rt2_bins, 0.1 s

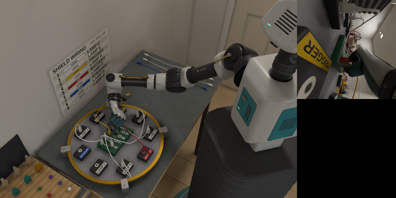R 507 -312 77, 64 53 -56, -57 81 11, 0, tips 9 40 123, 15 60 126, 6 45 62, -11 43 56, -22 42 51. Base. Camera 525 516 1142, -17 -67 -72, -97 24 0

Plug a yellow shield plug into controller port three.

0 128 128 128 128 128 128 255 128 128 128 128 128 128 128 128 128 128 128 128 128 128 128 128 128 128
